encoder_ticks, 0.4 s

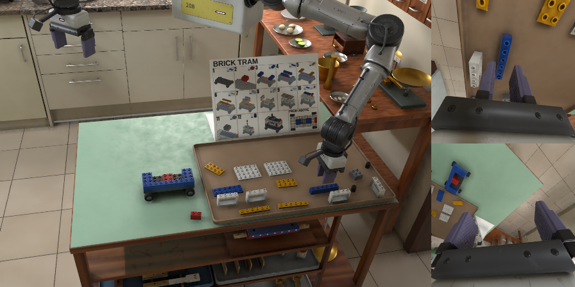R joints 99 28 -88 82 97 -97 54, 593 -140 437, 0 0 -100, 0 -100 0, 94. L joints 28 85 -69 96 79 -51 -34, 328 574 74, 0 0 -100, -74 -67 0, 25. Torso joints 470. Base. Camera 1385 711 958, -71 -36 -61, -47 88 4
3177,2368,1047,2981,3153,940,2667,94,2370,3012,1265,3138,2949,1473,1665,25,470,0,0,2048

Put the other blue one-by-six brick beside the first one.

3177,2369,1047,2981,3154,940,2668,94,2366,3007,1263,3131,2948,1479,1662,25,470,0,0,2048
